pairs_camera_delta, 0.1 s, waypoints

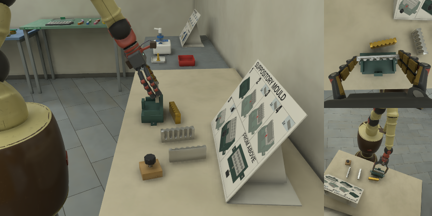R -23 -77 1114, 48 78 39, 2 44 -90, 120. Base. Camera 1426, -2 -89 -45

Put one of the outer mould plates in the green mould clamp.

position x=-1 y=-5 z=+11 rotation rx=-0.1 ry=+0.8 rz=+0.3 grip=-12 | base forward=+0 left=+1 turn_left=+0.0
